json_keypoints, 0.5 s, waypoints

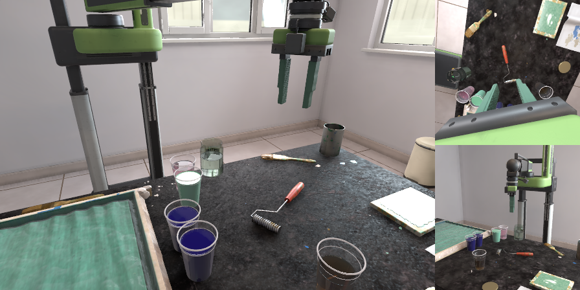R 875 325 303, 0 0 -100, 89 46 0, 46. Camera 1306 -60 445, -83 38 -42, 41 91 0
{"arm": {"points": [874.6, 325.4, 422.7, 845.4, 310.0, 302.8, 903.9, 340.5, 302.7]}}

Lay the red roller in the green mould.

{"arm": {"points": [874.5, 325.4, 364.7, 845.3, 310.0, 244.8, 903.8, 340.5, 244.7]}}
